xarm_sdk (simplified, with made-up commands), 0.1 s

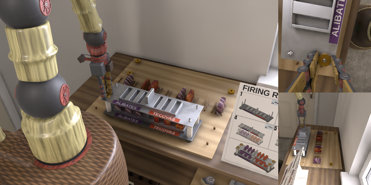R 439 117 128, 1 0 -100, -99 -17 -1, 27. Base. Camera -388 -516 956, 67 38 -63, 44 -90 -8
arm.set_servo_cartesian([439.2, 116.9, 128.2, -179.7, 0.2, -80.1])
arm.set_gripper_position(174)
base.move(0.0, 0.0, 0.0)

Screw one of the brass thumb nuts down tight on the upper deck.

arm.set_servo_cartesian([438.6, 115.0, 128.6, -179.7, 0.2, -88.1])
arm.set_gripper_position(0)
base.move(0.2, -0.1, 0.0)
